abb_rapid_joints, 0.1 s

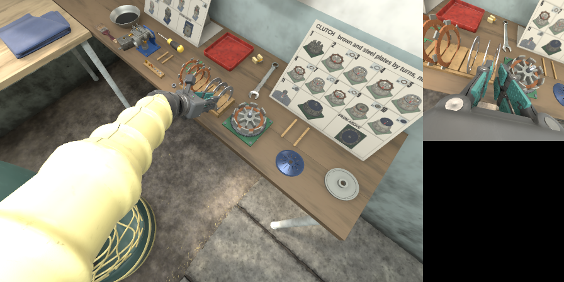R joints 149 25 28 123 54 35 107, 776 -141 122, 77 5 -64, 9 -100 2, 14. Torso joints 430. Base. Camera 507 -465 691, 27 33 -91, 74 -67 -2
MoveAbsJ [149.1,25.2,27.5,123.2,54.3,35.4,107.3], vmax, fine, tool0;
g_MoveTo 14.2;
Set_torso [430.1];
Set_base [0.0,0.0,0.0];

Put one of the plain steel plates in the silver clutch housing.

Set_base [-0.1,0.0,0.0];
